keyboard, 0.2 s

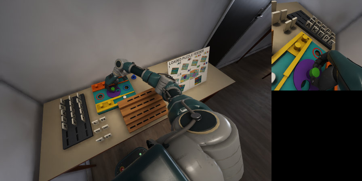R -179 617 456, 0 100 0, -92 0 -40, 24, tips 15 28 124, 24 66 125, 6 67 125, -10 40 65, -22 39 58. Base. Head -35 54. Camera 694, 0 82 58, 100 0 0

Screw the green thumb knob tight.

> r1 e21 x16 thumb 1 6 -2 index 0 -2 -1 middle 0 -3 -1 ring 0 0 -2 little 1 1 -2
